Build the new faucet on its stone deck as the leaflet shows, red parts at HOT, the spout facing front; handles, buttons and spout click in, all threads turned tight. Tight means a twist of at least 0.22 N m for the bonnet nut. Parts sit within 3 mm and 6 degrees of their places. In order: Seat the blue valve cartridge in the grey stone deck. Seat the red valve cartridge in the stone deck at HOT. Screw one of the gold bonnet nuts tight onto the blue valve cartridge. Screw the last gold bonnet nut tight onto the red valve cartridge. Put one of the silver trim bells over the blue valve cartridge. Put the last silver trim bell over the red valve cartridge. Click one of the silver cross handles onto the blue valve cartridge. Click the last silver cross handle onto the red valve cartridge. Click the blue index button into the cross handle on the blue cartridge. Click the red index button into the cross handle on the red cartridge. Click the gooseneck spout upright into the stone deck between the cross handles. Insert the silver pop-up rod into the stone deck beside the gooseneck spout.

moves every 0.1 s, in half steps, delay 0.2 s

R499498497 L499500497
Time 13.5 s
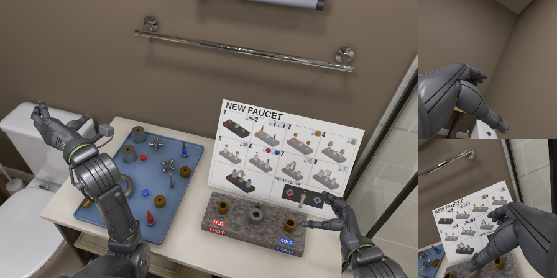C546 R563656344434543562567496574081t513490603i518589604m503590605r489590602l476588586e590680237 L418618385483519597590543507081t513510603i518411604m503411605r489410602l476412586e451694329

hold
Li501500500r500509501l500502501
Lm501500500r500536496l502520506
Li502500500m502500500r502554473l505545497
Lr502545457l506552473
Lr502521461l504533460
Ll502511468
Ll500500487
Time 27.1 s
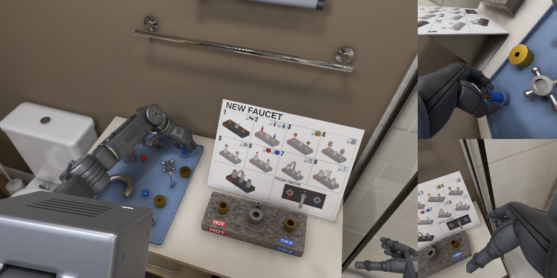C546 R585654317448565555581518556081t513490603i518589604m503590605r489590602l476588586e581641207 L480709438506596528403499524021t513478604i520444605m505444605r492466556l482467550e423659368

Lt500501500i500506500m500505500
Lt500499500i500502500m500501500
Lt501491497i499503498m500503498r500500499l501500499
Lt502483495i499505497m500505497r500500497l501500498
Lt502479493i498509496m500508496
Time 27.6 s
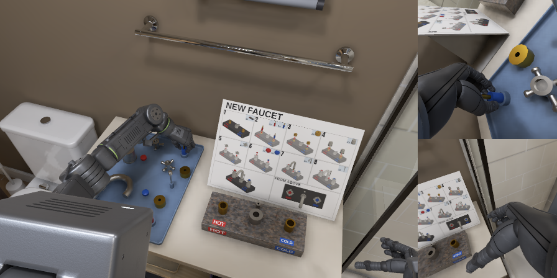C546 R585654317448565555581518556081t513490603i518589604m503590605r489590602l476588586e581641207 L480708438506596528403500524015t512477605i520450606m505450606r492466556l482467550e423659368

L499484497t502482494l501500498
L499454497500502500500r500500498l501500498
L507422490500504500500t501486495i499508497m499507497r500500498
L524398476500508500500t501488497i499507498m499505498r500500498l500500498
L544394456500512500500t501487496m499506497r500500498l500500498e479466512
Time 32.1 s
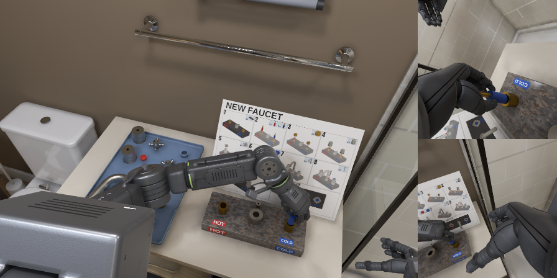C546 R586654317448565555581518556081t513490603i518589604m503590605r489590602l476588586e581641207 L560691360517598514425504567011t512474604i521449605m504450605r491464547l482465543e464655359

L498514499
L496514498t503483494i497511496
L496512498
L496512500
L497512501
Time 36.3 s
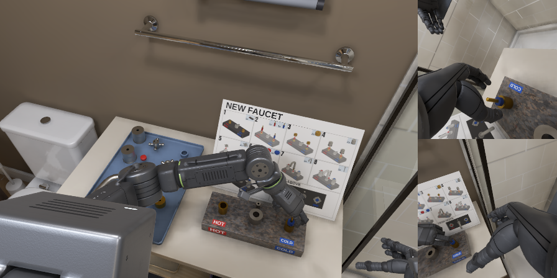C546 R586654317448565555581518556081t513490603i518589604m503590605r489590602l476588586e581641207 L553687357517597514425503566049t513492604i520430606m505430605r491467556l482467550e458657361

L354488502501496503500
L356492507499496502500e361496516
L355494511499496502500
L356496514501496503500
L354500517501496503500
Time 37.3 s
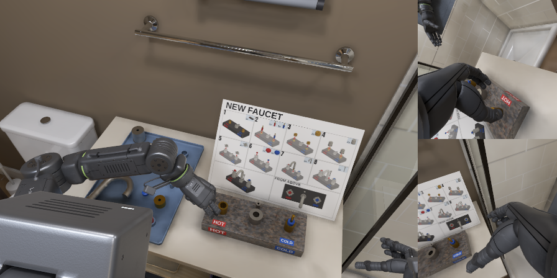C546 R585654317448565555581518556081t513490603i518589604m503590605r489590602l476588586e581641207 L495683361516597518421502561049t513492604i520430606m505430605r491467556l482467550e401654365

L360520524501496503500
L364528524501494503500
L377536524
L411548517
L445552510502498501500
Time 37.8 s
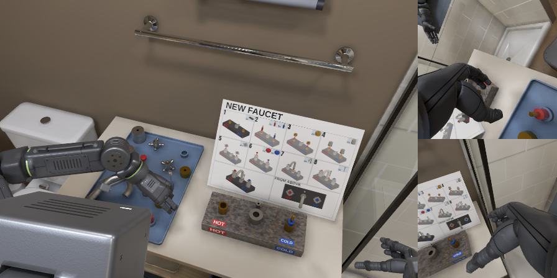C546 R585654317448565555581518556081t513490603i518589604m503590605r489590602l476588586e581642207 L467687367515597520419501558049t513492604i520430606m505430605r491467556l482467550e374638354

L476540505
L490522502
hold
hold
hold
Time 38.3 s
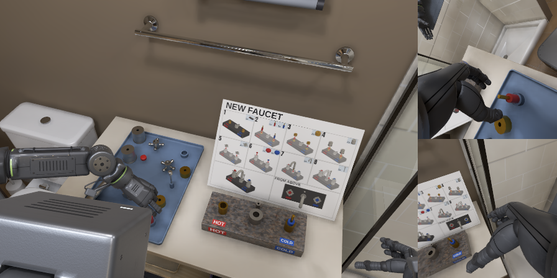C546 R585654317448565555581518556081t513490603i518589604m503590605r489590602l476588586e581642207 L457695369514597521418500557049t513492604i520430606m505430605r491467556l482467550e368630349

hold
hold
L501498498
hold
L502500496
L501500498
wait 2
L499526497498498499500t500497500i500503500m500503500
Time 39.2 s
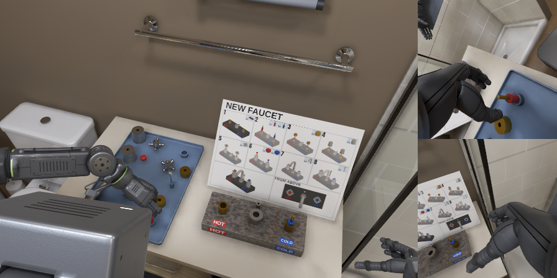C546 R585654317448565555581518556081t513490603i518589604m503590605r489590602l476588586e581642207 L458695369514597521418500557049t513492604i520430606m505430605r491467556l482467550e368631349

L498554495t500491500i500508500m500509500
L498568495497498501500t500497500i500501500m500501500
L497562497t500491499i500503499m500503499r500499499l500500499
L499544497t500498500i500504500m500503500r500499500
L499530497t500496500
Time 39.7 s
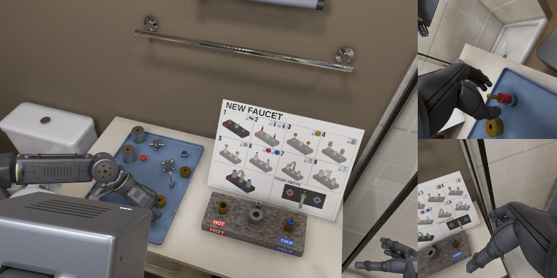C546 R585654317448565555581518556081t513490603i518589604m503590605r489590602l476588586e581642207 L458703369514597520417500556040t513487605i520434606m505435605r491467556l482467550e369634349

L499516497t500498500i500505500m500504501l501500500
Lt500496500i500502500m500501500
Lt501489498i500505499m500505499r500500498l501500499
Lt500499500i500501500m500501500r500501500l500500501
hold
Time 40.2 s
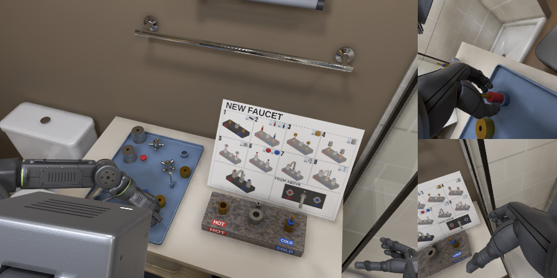C546 R585654317448565555581518556081t513490603i518589604m503590605r489590602l476588586e581642207 L458708369514597520417500556029t513481604i520440605m505439605r491466556l482467550e370638350

Li500498500r500500501l500500501
Lt500497500i500505500m500505500
Lt500496500i500505500m500505500
Lm500505500
Lt500497500i500505500m500505500
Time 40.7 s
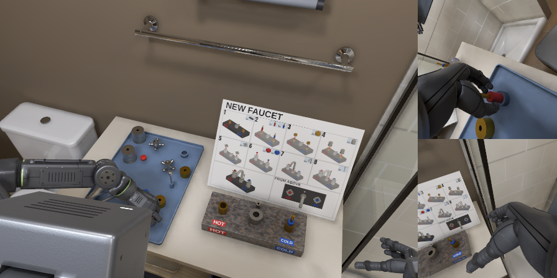C546 R585654317448565555581518556081t513490603i518589604m503590605r489590602l476588586e581642207 L457708369514597520417500556023t513479604i520443605m505443605r492466556l482467550e370638350

Lt500497500i500505500m500505500
Lt500497500i500505500m500505500
Lt500501500i500500499m500505500
Lt500494499i500503499m500502499r500500499l500500499
Lt501487496i499506498m500504497r500500497l500500498
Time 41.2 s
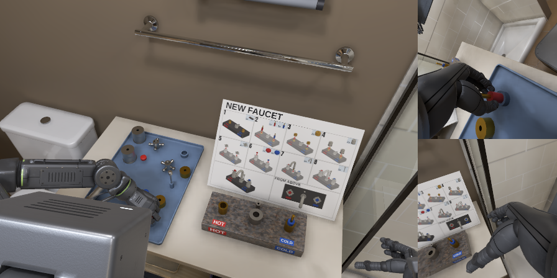C546 R585654317448565555581518556081t513490603i518589604m503590605r489590602l476588586e581642207 L458708369514597520417500556015t513476605i520449606m505449606r492466556l482467550e370638350

Lt501485496l501500498
L499486497t501487496i499506498m499505497l501500498
L499460497i499508498m499506498r500500498l501499498
L506430501r500500498
L520406500501498498500t502487496r500500498l500500498
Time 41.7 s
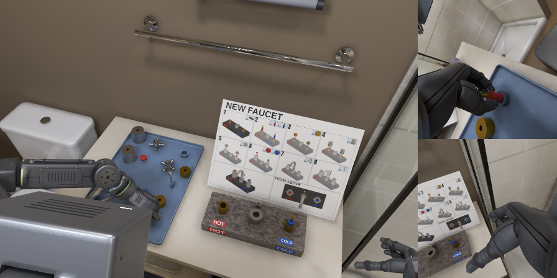C546 R585654317448565555581518556081t513490603i518589604m503590605r489590602l476588586e581642207 L457708369514597520417500556013t513474604i520449605m505449605r492466553l483467548e370637350

L542398504i498508497m500507497r500500498l500500498
L569406507t502486496r500500498
L593422509500498500500t502484495i498509497m500508497r500500498l500500498e560560547
L609442512t502482494i498510496m500508496r500499498e587576559
L619458514500496500500l500499498e605574563
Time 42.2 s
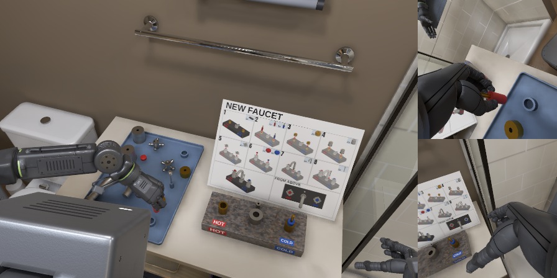C546 R585654317448566555581518556081t513490603i518589604m503590605r489590602l476588586e581642207 L465689369514597520417500556012t513475604i520449605m505450605r492466550l482467545e371635351

L624474512e618570560
L626484513r500499499e623558553
L627494511501498498500
L624502512
L620512511501496498500
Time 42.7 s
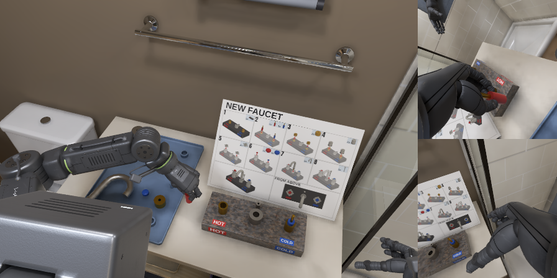C546 R585654317448566555581518556081t513490603i518589604m503590605r489590602l476588586e581641207 L490682372513597520416500554012t513475604i520450605m505450605r492465548l482466543e392650363

L601524509
L570538505
L537540501
L513530499
hold
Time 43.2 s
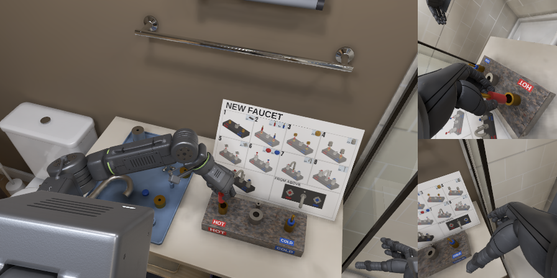C546 R586654317448565555581518556081t513490603i518589604m503590605r489590602l476588586e581641207 L512687374512597520415500553012t513475604i520450605m505450605r492465548l482466543e415657368

hold
hold
hold
hold
hold
L496498500m500507498r499499499l500499500
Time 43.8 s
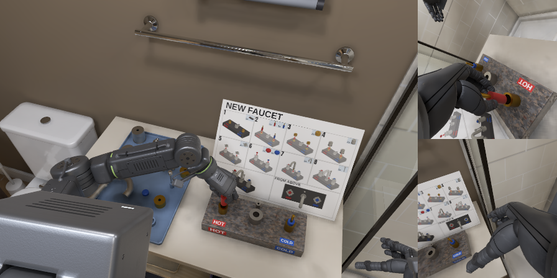C546 R586654317448565555581518556081t513490603i518589604m503590605r489590602l476588586e581641207 L513689374513597520415500552012t513475604i520450605m505450605r492465548l482466543e417659367

hold
hold
hold
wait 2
L498498499497500501500
L498502499496500500500
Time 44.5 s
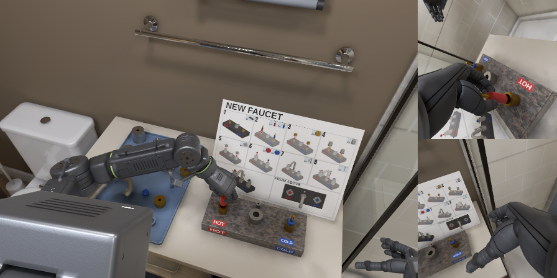C546 R586654317448565555581518556081t513490603i518589604m503590605r489590602l476588586e581641207 L513689374513597520415500552012t513475604i520450605m506450606r491464547l482465543e416658367

L498508499
L496512498
L497514497
L496514498
L498514499
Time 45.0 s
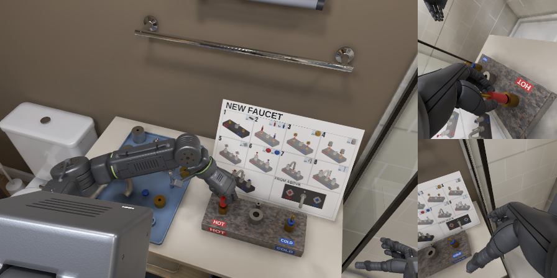C546 R586654317448565555581518556081t513490603i518589604m503590605r489590602l476588586e581641207 L512691374513597518415501552012t513475604i520450605m506450606r491464547l482465543e417659367

L498514499m499508496
L498514499
L498514499
L498514499
L498512499
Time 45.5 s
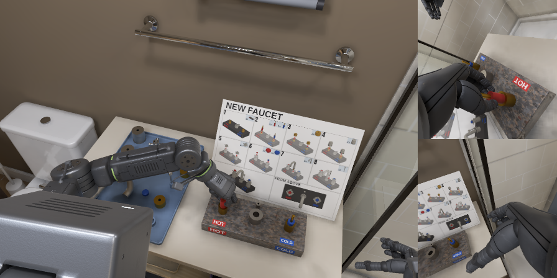C546 R586654317448565555581518556081t513490603i518589604m503590605r489590602l476588586e581641207 L513694374513597518415501552012t513475604i520450605m505450605r491464547l482465543e416660366

L496512498
L496512498
L496514498
L498514499
L498514499
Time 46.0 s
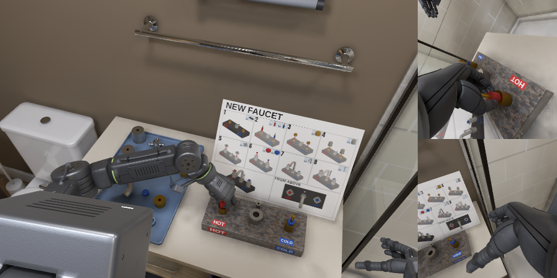C546 R586654317448565555581518556081t513490603i518589604m503590605r489590602l476588586e581641207 L512697374513597518415501552012t513475604i520450605m505450605r491464547l482465543e416661366

L498514499
hold
L497498501
hold
hold
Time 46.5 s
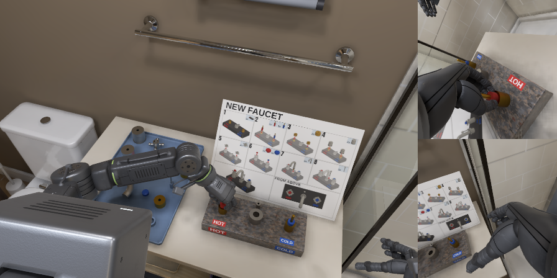C546 R585654316448565555581518556081t513490603i518589604m503590605r489590602l476588586e581641207 L513698374513597518415502552012t512475604i519450605m505450605r491464547l482465543e416662365

hold
hold
hold
Lt501490497i499505498m500504498
Lt500499500i500501500m500501500
Lt500501500i500499500m500499500
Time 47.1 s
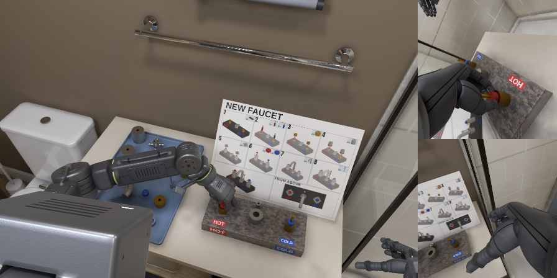C546 R586654317448565555581518556081t513490603i518589604m503590605r489590602l476588586e581641207 L513698374513597518415501552012t513475604i520450605m505450605r491464547l482465543e416662365

Lt500501500i500498500m500499500
L498498499t500501500i500498500m500498500
Lt500502500i500497500m500497500
Lt500507500i500492500m500490500r500500501l500500501
Lt500512500i500487500m500486500r500500503l501502504
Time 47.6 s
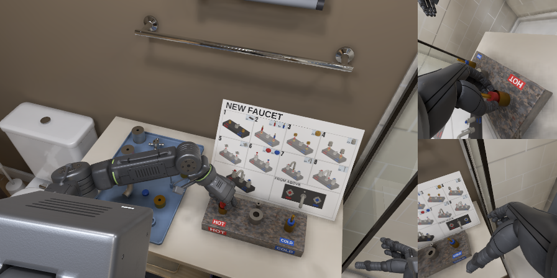C546 R586654317448565555581518556081t513490603i518589604m503590605r489590602l476588586e581641207 L513698374513597518415501552017t513477605i520447605m505448606r491464547l482465543e416662365

Lt500516500i500483500m500483500r500501504l500501503
Lt500518500i500482500m500482500r501502506l501502504
Li500486500m500486500l500500503
Ll500500501
Lr500500502l500500501
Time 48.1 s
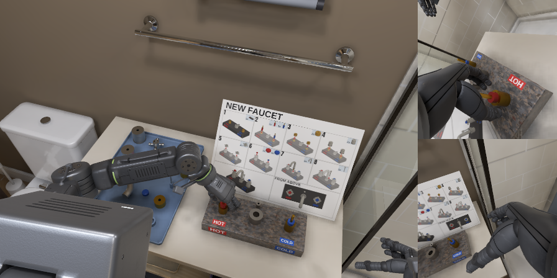C546 R586654317448565555581518556081t513490603i518589604m503590605r489590602l476588586e581641207 L513698374513597518415501552052t512493605i520429605m505429606r491465551l482466546e416662365

Ll501501502
L496498498
hold
L496496498
hold
L498482499
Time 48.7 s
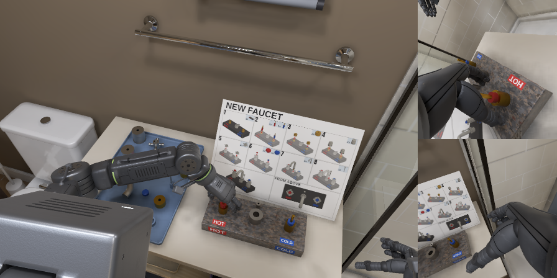C546 R586654317448565555581518556081t513490603i518589604m503590605r489590602l476588586e581641207 L512698374513597518415501552067t512501605i520421605m505421606r492466555l482467550e416662365

L498456499
L494438504500492500500
L486442516498478499500
L477460527495464498500
L470474537493456497500
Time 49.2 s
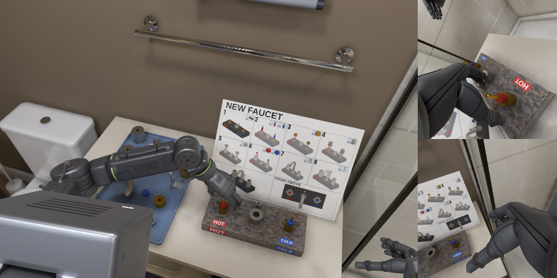C546 R586654317448565555581518556081t513490603i518589604m503590605r489590602l476588586e581641207 L512691374512597519414501551067t512501605i520421605m505421606r492466555l482467550e416660366

L466484542493452497500
L465488543495452498500
L465492543495452498500
L465494543495452498500
L465496543495452498500
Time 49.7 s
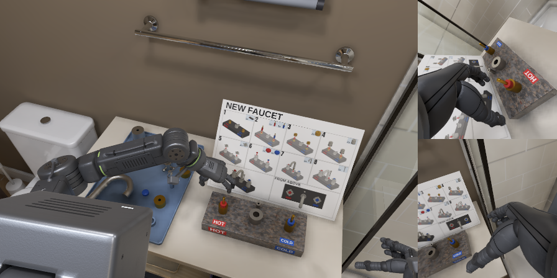C546 R585654317448565555581518556081t513490603i518589604m503590605r489590602l476588586e581641207 L506687382508598518402504521067t512501605i520421605m505421606r492466555l482467550e410658366

L465498543495452498500
L465498543495452498500
L465500543495452498500
L465502543495454498500
L465504543495454498500
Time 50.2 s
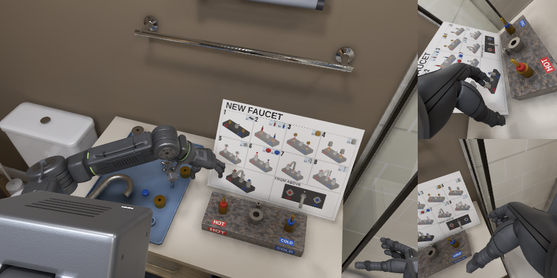C546 R585654317448565555581518556081t513490603i518589604m503590605r489590602l476588586e581641207 L499686392504599515401506486067t512501605i520421605m505421606r492466555l482467550e404657365

L465504543495454498500
L466508542495452498500
L466510542495452498500
L468512542495452498500
L468516542494452499500
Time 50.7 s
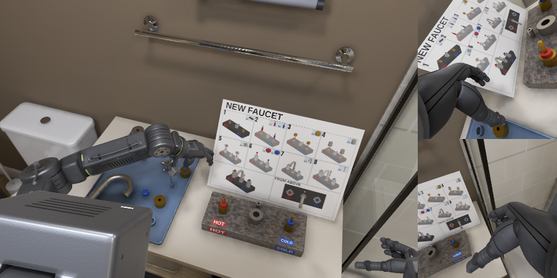C546 R585654317448565555581518556081t513490603i518589604m503590605r489590602l476588586e581641207 L493687401501599511411506454067t512501605i520421605m505421606r492466555l482467550e401657364

L468520541494452499500
L468522541495452498500
L469524539495452498500e505508498
L471530535495452498500
L473536530495454498500
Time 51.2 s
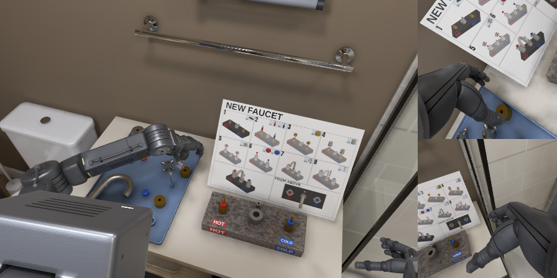C546 R586654317448565555581518556081t513490603i518589604m503590605r489590602l476588586e581641207 L486691410500600507432505426067t512501605i520421605m505421606r492466555l482467550e401659363

L478542525495454498500
L482546520495454498500
L487550514496456498500
L492552507496464500500
L495548502497476501500
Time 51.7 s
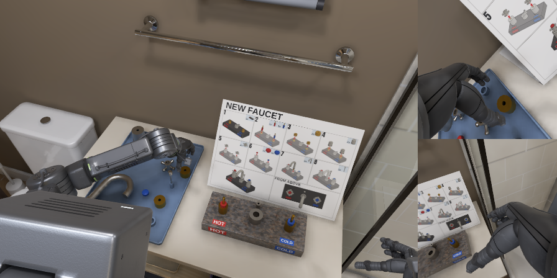C546 R585654317448565555581518556081t513490603i518589604m503590605r489590602l476588586e581641207 L482699416500600502461502408067t512501605i520421605m505421606r492466555l482467550e403662362

hold
L498514499
hold
hold
hold
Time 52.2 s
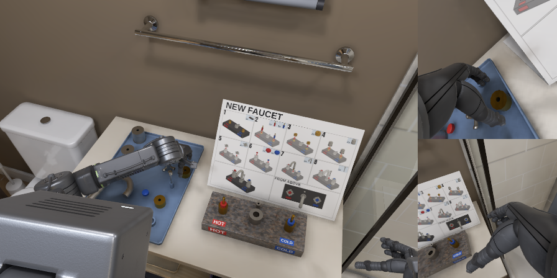C546 R586654317448565555581518556081t513490603i518589604m503590605r489590602l476588586e581641207 L481707417499600500474500404067t512501605i520421605m505421606r492466555l482467550e406666360

L499512497501498498500t500499500i500502500m500501500
L501526498501496498500t500493500i500507500m500507500
L501534498t500492500i500506500
L499532497t500495500i500502500m500502499
L498524499t500501500i500501500m500501500
L498516499t500497500i500505500m500505500
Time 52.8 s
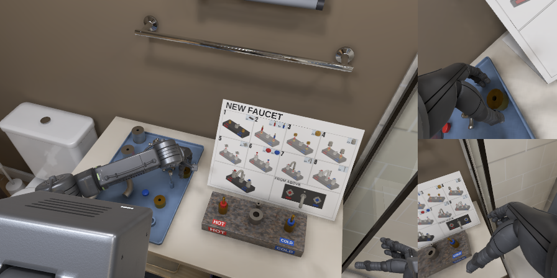C546 R585654317448565555581518556081t513490603i518589604m503590605r489590602l476588586e581641207 L482710417500600500475500403057t512496605i520426605m505426606r492466555l482467550e407668360

L498508499i500504500m500505500
Li500504500m500504500
Lt500500499i500500499m500501500
Lt500494499i500504499m500504499l500500499
Lt500499500i500501500m500501500l500499500
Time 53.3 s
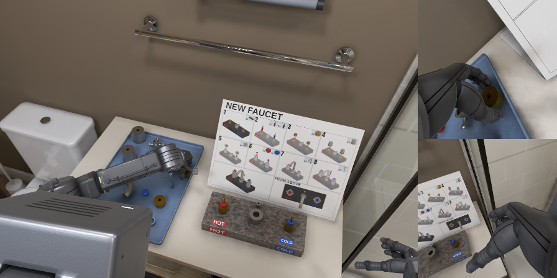C546 R585654317448565555581518556081t513490603i518589604m503590605r489590602l476588586e581641207 L482714417500600500475500403048t513492605i520431605m505431606r492466555l482467550e408669359

Li500500501l500500501
Lt500496500i500505500m500505500l500500501
Lt500495500i500505500m500505500
Li500505500m500505500
Lt500496500i500504500m500505500
Lt500496500i500505500m500505500
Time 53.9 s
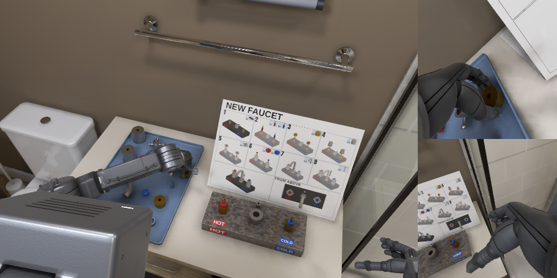C546 R585654317448565555581518556081t513490603i518589604m503590605r489590602l476588586e581641207 L482714417500600500475500403037t513486604i520437605m505437605r492466555l482467550e408669359

Lt500501500i500505500m500505500
Lt500497500i500501500m500502499
Lt501489498i500503499m500504498r500500499l500500498
Lt501481496i499505498m500506497r500500497
Lt501480495i499507498m500508497l501500498
L499482497500504500500t501481496i499509498m500510497l501500498
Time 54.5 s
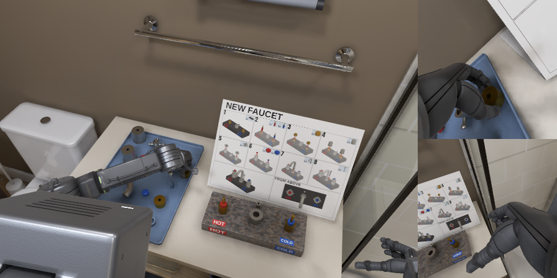C546 R585654317448565555581518556081t513490603i518589604m503590605r489590602l476588586e581641207 L482714417500600500475500403032t513485604i520440605m505440605r492466555l482467550e408669359

L499452497500510500500r500500498
L504414495500520500500r500500498l500500498
L509386491500532500500r500500498l500500498e482452525
L523370484500540500500e484434535
L534368474500546500500r500500498l500500498e490418542
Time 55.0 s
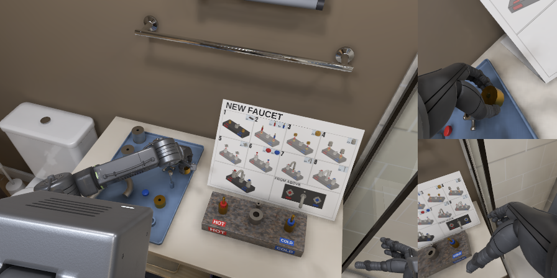C546 R585654317448565555581518556081t513490603i518589604m503590605r489590602l476588586e581641207 L482706416500600500469500405031t513484604i520440605m506440605r492466551l483467547e406667360

L547372464500546500500e500410544
L560380455498546499500e511408543
L573390445498546499500r499499498l500499499e528410541
L585402439498546499500e538414537
L594416433500548500500e551426532
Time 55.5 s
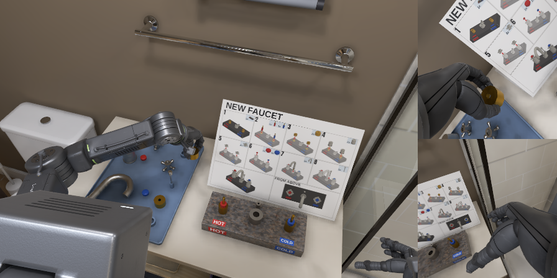C546 R585654317448565555581518556081t513490603i518589604m503590605r489590602l476588586e581641207 L491680410500600501441501419031t513484604i520440605m506440605r492466549l482467544e405651368

L601430427500548500500e566434528
L605444423500548500500e578452522
L611456421498546499500e589468516
L611470419498546499500t502482496r500499499l500499499e594484510
L613482420498546499500
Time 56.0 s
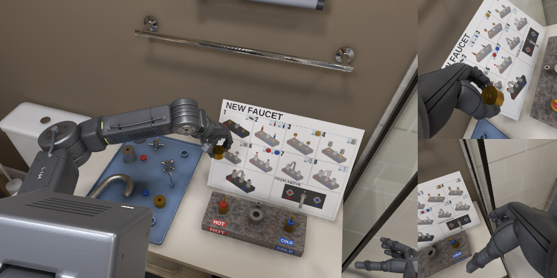C546 R586654317448565555581518556081t513490603i518589604m503590605r489590602l476588586e581641207 L511665396500600501417500444031t513484604i520440605m506440605r491465548l482466544e416636374

L613494420501546498500
L614504418501546498500
L614514418501546498500
L611526419501546498500
L607542423501546498500
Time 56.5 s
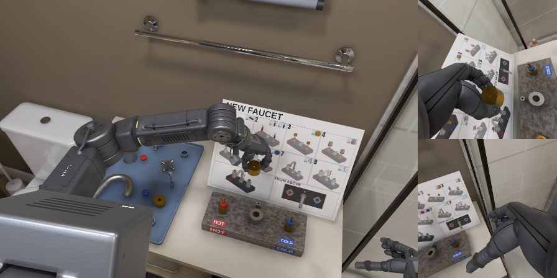C546 R586654317448565555581518556081t513490603i518589604m503590605r489590602l476588586e581641207 L535663379500600500404500473031t513484604i520440605m506440605r491464547l482465543e436634375

L601558427501546498500
L588576437501546498500e589534459
L571594449500544500500e574540457
L547600464501536498500e554544463
L524594480499524497500e530542472
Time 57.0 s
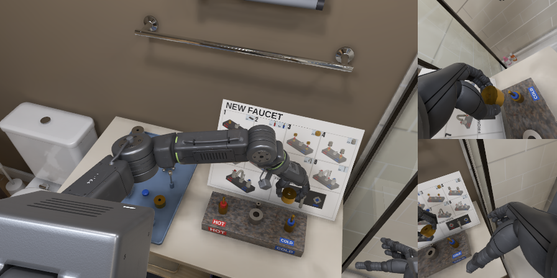C546 R586654317448565555581518556081t513490603i518589604m503590605r489590602l476588586e581641207 L556673363500600500400500507031t513484604i520440605m506440605r491464547l482465543e457639368

L506570492e512534483
L498540499e504522491
L496516500
hold
hold
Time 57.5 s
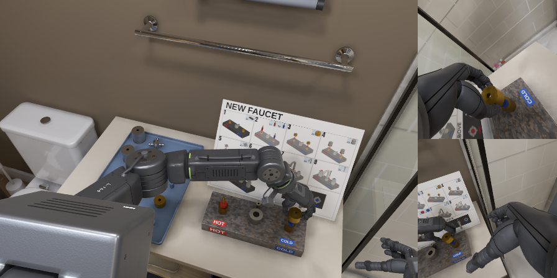C546 R586654317448565555581518556081t513490603i518589604m503590605r489590602l476588586e581641207 L561689360501600500402501520031t513484604i520440605m506440605r491464547l482465543e464646363

hold
L496498500502500501500
hold
L496498500503500503500
L496502500
L496508500
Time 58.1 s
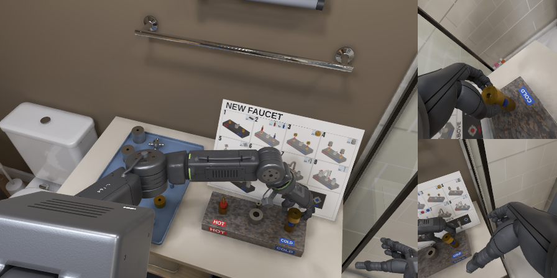C546 R586654317448565555581518556081t513490603i518589604m503590605r489590602l476588586e581641207 L561689360500600501402500520031t513484604i520440605m506440605r491464547l482465543e464647362

L496512498502500501500
L496512498
L496512498
L497512501
L497514501
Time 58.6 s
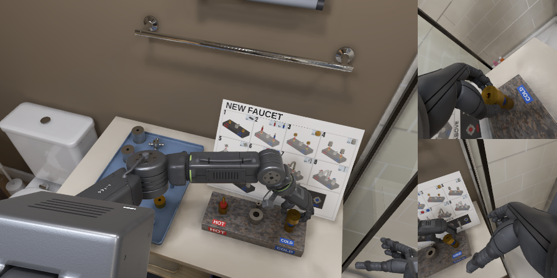C546 R586654317448565555581518556081t513490603i518589604m503590605r489590602l476588586e581641207 L561691360499600502402498520031t513484604i520440605m506440605r491464547l482465543e464647362

L497512501
L496512498
L496512498
L496514498
L496514498
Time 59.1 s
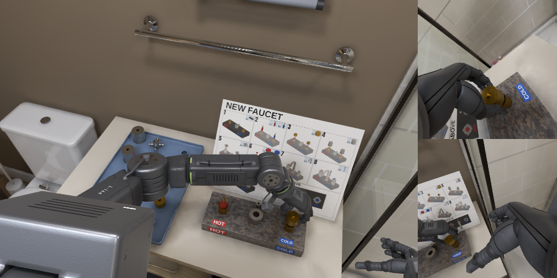C546 R586654317448565555581518556081t513490603i518589604m503590605r489590602l476588586e581641207 L561694360499600502402498520031t513484604i520440605m506440605r491464547l482465543e464649361

L496514498
L496512498
L498512499
L498512499
hold
